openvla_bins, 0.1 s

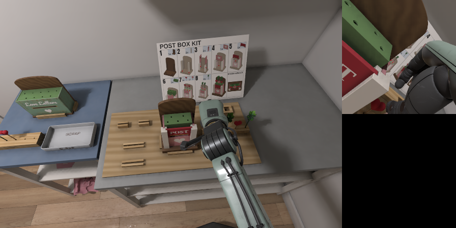R 149 21 677, 25 26 93, -6 -96 28, 15, tips 19 32 149, 20 80 150, 8 52 90, -13 48 80. Base. Camera 1506, -5 -57 -82

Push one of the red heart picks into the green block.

128 128 128 128 128 128 31 128 128 128 128 128 128 128 128 128 128 128 128 128 128 128
